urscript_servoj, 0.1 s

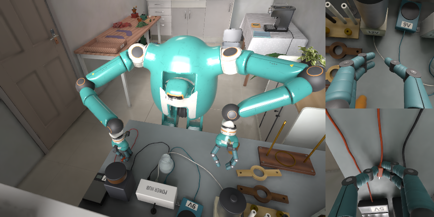R joints 56 62 -68 110 66 -76 -23, 400 -243 15, 4 -2 -100, 11 99 -1, 5, tips 0 -11 143, 12 12 144, -12 11 145. L joints 84 79 -96 136 -132 64 0, 401 253 128, 43 2 -90, 2 -100 -1, 21, tips 0 20 146, 12 -18 147, -12 -18 147. Torso joints 482. Base. Camera 881 147 828, -73 -23 -65, -26 96 -5
servoj([0.9799, 1.0736, -1.1827, 1.9121, 1.1500, -1.3249, -0.3960]) # right
rq_move(245) # right
set_thumb([0.000, -0.011, 0.143]) # right
set_index([0.012, 0.012, 0.144]) # right
set_middle([-0.012, 0.011, 0.145]) # right
servoj([1.4746, 1.3871, -1.6771, 2.3772, -2.3024, 1.1107, 0.0017]) # left
rq_move(213) # left
set_thumb([0.000, 0.020, 0.146]) # left
set_index([0.012, -0.018, 0.147]) # left
set_middle([-0.012, -0.018, 0.147]) # left
set_torso([0.482])
set_base([0.000, 0.000, 0.0000])

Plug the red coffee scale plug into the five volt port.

servoj([0.9859, 1.0747, -1.1806, 1.9247, 1.1532, -1.3380, -0.3842]) # right
rq_move(255) # right
set_thumb([0.000, 0.014, 0.129]) # right
set_index([0.012, -0.006, 0.137]) # right
set_middle([-0.012, -0.011, 0.135]) # right
servoj([1.4752, 1.3882, -1.6768, 2.3782, -2.3025, 1.1110, 0.0019]) # left
set_thumb([0.000, 0.019, 0.145]) # left
set_index([0.012, -0.020, 0.147]) # left
set_middle([-0.012, -0.018, 0.146]) # left
